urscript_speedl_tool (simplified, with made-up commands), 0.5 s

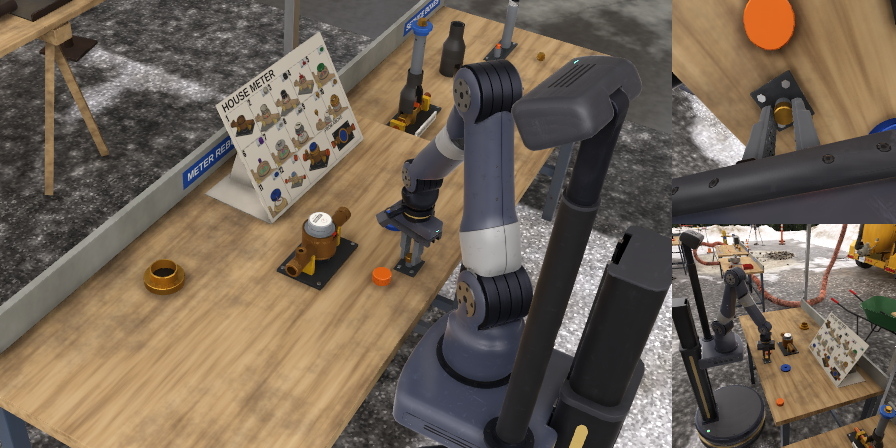R 239 1284 1431, 0 100 0, -72 0 70, 20. Base. Camera 1314, 4 64 76, 100 -6 0

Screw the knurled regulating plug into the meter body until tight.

speedl(in_tool([0.008, 0.004, -0.091, 0.01, 0.00, -0.05]), a=5)
rq_move(254)
set_base([0.000, 0.000, 0.000])
